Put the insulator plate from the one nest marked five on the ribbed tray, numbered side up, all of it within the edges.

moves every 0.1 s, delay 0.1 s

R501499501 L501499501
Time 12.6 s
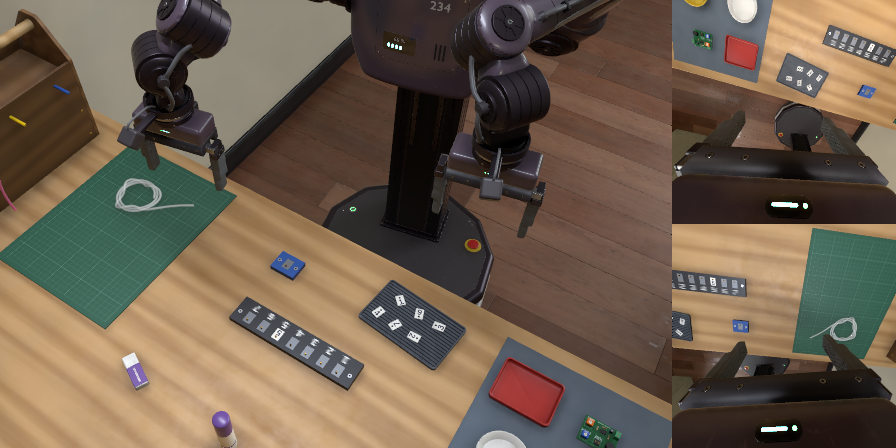C552 R441693422500600500407500537110e448618498 L550679388500600500407500537110e603610444

R501497501 L501497501
R500491502e501493496 L501491501e497492498
R500482502e501484497 L500483502e497483498
R501476501e502479496 L500476502e496479499
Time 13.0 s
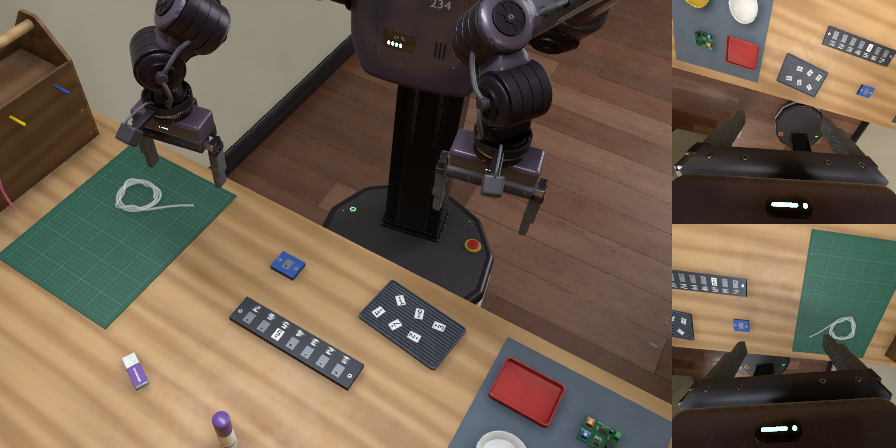C552 R441690422500600500407500537110e448617498 L550676388500600500407500537110e602608444

R501473502e504479496 L501473502e494479500
R501475501e504480496 L501475501e494480499
R501480501e502481496 L501480501e496481498
R501481501e501482496 L500481501e497481498
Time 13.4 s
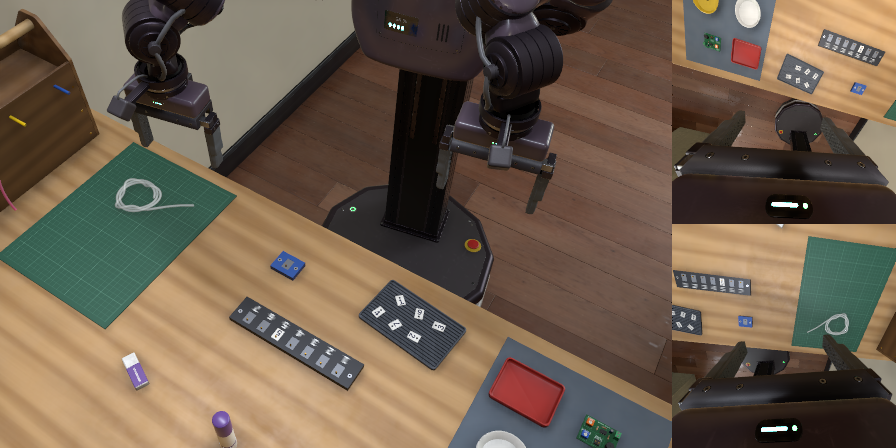C552 R441679422500600500407500537110e449607498 L550666388500600500407500537110e602599444

R500482501e500482496 L501482501e498482497
R500487501e499485496 L501487501e499485496
hold
hold
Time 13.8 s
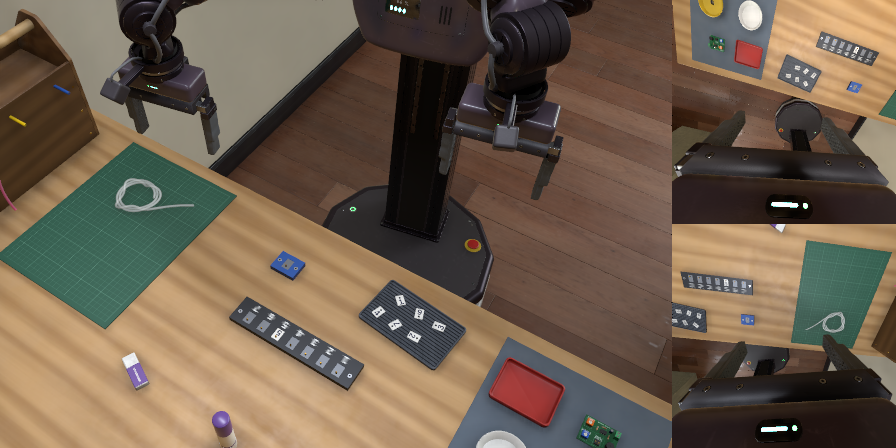C552 R441673422500600500407500537110e448598498 L550659388500600500407500537110e602590444

R501499501
hold
hold
hold
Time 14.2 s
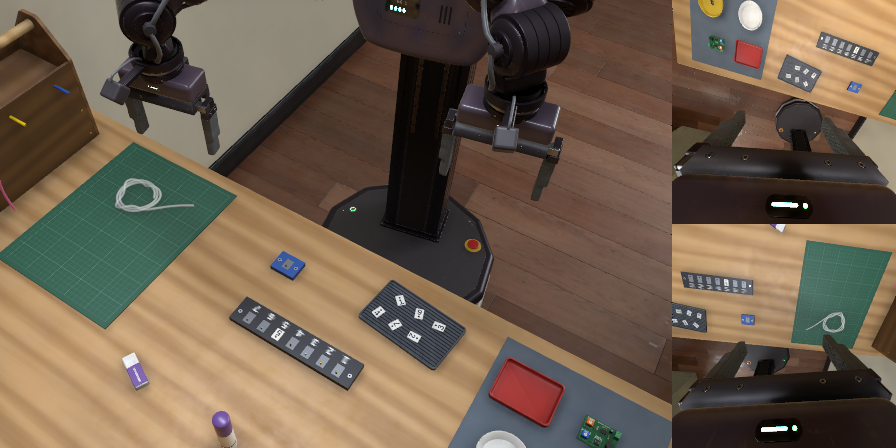C552 R441673422500600500407500537110e448598498 L550660388500600500407500537110e602590444

R502500500499499500500
R503501496499496501500
R505501491498493502500e503505490
R509502486497490503500e502507488
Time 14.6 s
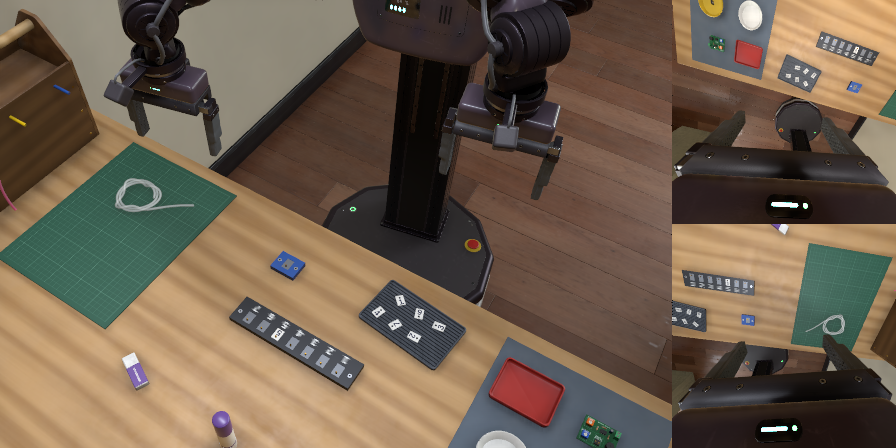C552 R442673420499600499406500533110e448598497 L550659388500600500407500537110e602590444

R512503482496487504500e503508486
R515503477495484504500e504510484
R518504473494481505500e505512482 L501499502
R521504469493479506500e505514480
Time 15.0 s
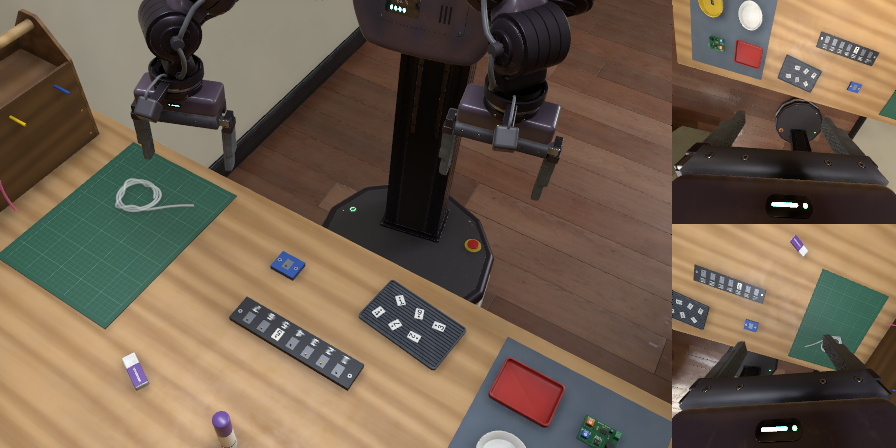C552 R447675411495600492401496512110e449601493 L550659388500600500407500537110e603590444

R526504466492477506500e505517479
R530504464492476506500e506520479
R533504462491475506500e508521478
R536503461490475506500e508523478
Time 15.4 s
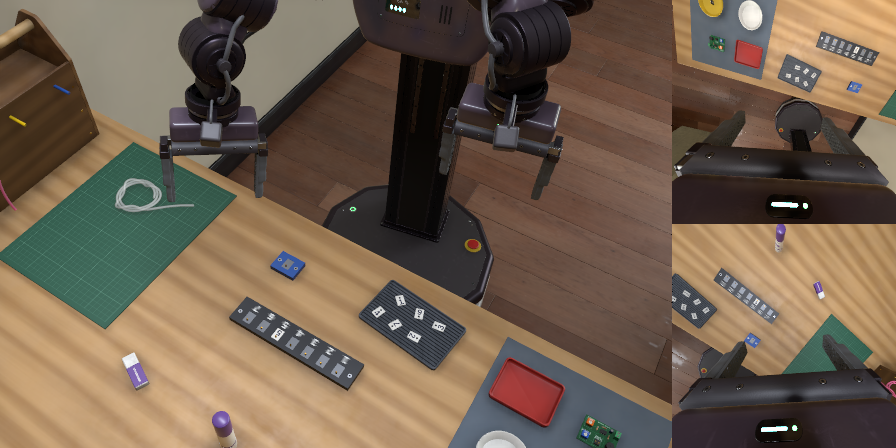C552 R459677395491597478404486478110e451608485 L550659388500600500407500537110e603590444

R538502462489475507500e508526478
R538501464488475507500e508528478
R538501465488477506500e508531480
R535501467489479506500e511533480
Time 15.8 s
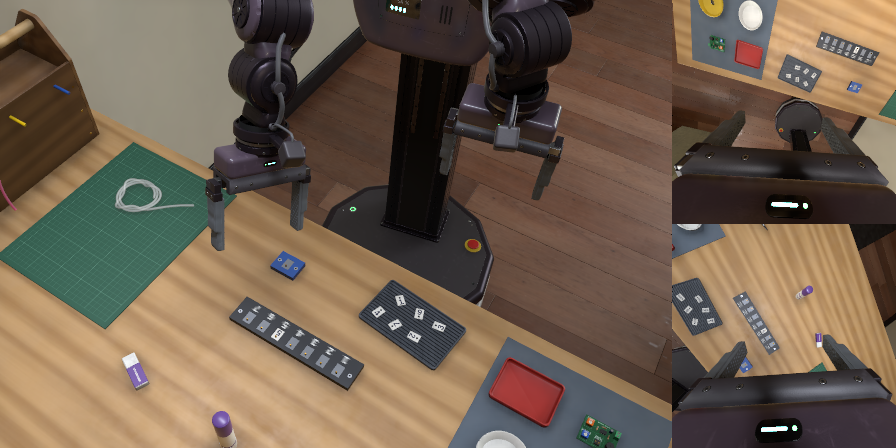C552 R476678377493591459421470447110e454618476 L550659388500600500407500537110e603590444

R531501470489481507500e511534482
R527503474490484507500e512537483
R521506478492486507500e513537486
R514511482494489507500e514537487
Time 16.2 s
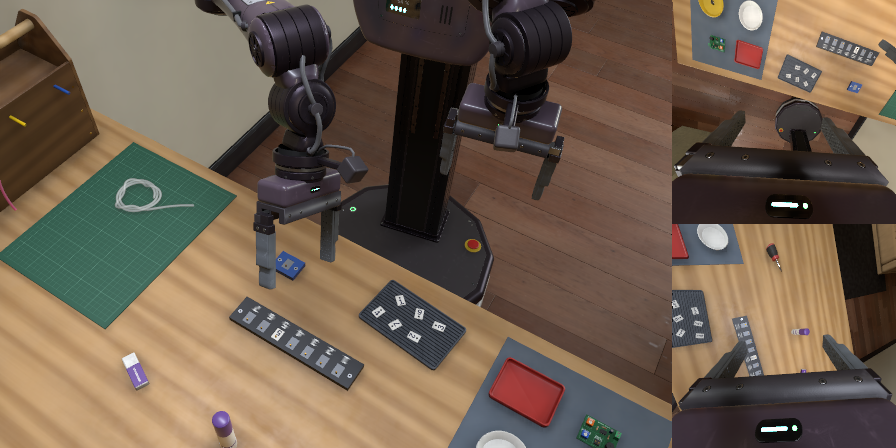C552 R489679364497584445441455433110e459633468 L550659388500600500407500537110e603590444

R507516487496491507500e513538490
R500523492500493507500e514538493 Le496502498
R496529496502495506500e515539495
R493534500504499504500e515536498
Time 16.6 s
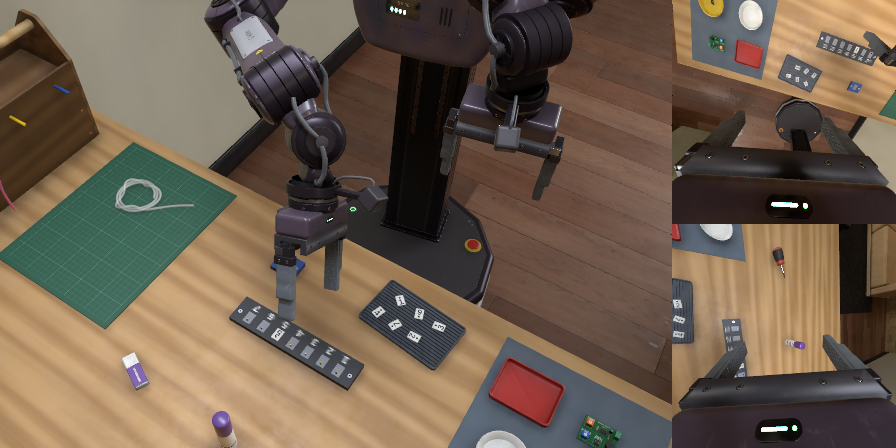C552 R491688358496582443455447428110e464649464 L550659388500600500407500537110e602590444

R491537502505505501500e516536500
R489536502505512497500e515534502
R487536504504522492500e517532503
R484533505504533487500e516530505
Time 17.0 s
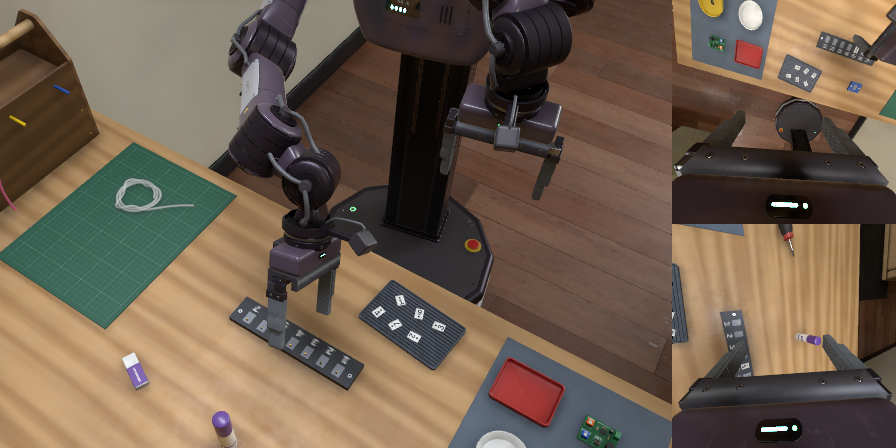C552 R487705358491586450446454430110e471665464 L550660388500600500407500537110e603590444

R482530509504540485500e515527506
R483528514505543485500e513521505
R485524516505542485500e511515504
R487522519505540486500e509512504
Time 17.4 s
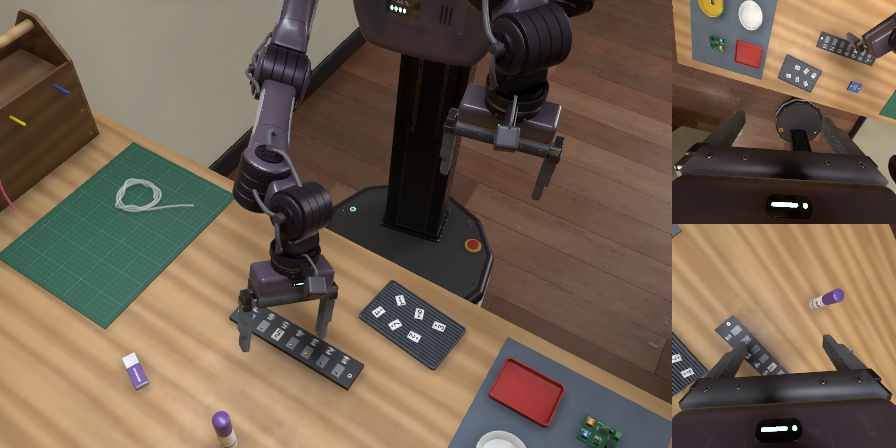C552 R480718362486593465407476473110e477678467 L550659388500600500407500537110e603590444

R490521521506536488500e508510504
R493520522507532489500e508509503
R496517522508529490500
R498515520507525492500
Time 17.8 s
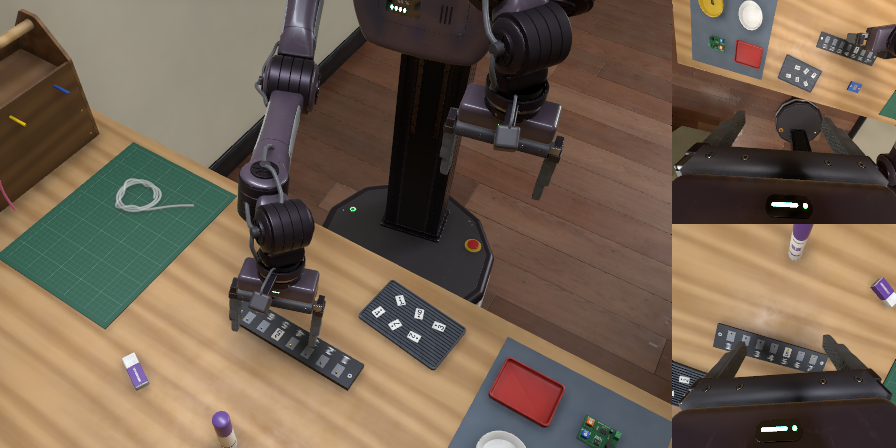C552 R476728371490598482403494524110e481684469 L550659388500600500407500537110e603590444

R499513518506520494500
R500510515506516495500
R501507512504512496500
R501503508503507497500
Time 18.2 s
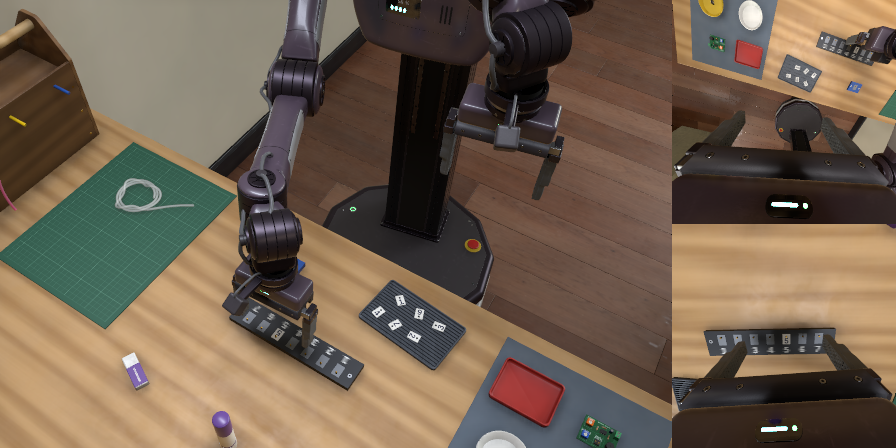C552 R476734377496600494414499551110e483687470 L550659388500600500407500537110e603590444

R500501505
R500499503500501500500
hold
hold
